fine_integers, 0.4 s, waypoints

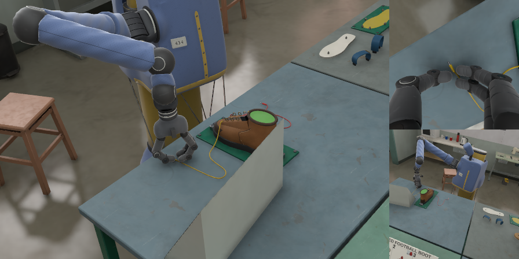R 701 -366 811, 5 2 -100, 24 97 3, 6, tips 0 -15 159, 15 13 160, -15 13 160. Base. Camera 1942 -880 1911, -73 35 -59, 49 87 -9
70134,-36624,81062,3703,30706,363,604,0,-1537,15878,1517,1317,15961,-1517,1317,15961,0,0,0

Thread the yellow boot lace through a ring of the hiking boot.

70048,-36683,79978,3827,30629,294,598,0,-1482,15797,1517,1339,15972,-1517,1339,15972,-2,-3,1
